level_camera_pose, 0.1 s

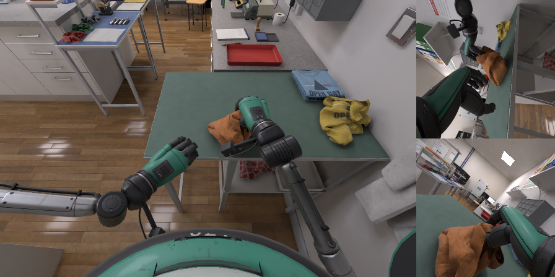R 96 382 378, -10 79 60, -15 -61 78, 2, tips 14 38 123, 17 55 125, 4 55 125, -13 51 122, -28 51 109. L -74 429 251, 7 68 73, -82 45 -35, 52, tips 15 -13 125, 21 -80 125, 4 -80 125, -12 -81 121, -28 -83 109. Base. Head 0 52. Camera 1416, 0 80 60, 100 0 0
R524596344490579560485439578002t500500500i500500500m500500500r500500500l500500500 L482607313507568573418545465052t500500500i500500500m500500500r500500500l500500500 B500500500 E500500

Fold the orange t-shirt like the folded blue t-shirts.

R524593348490582556485443581000t504528487i502483493m501492496r500498499 Lt500499500l500501500
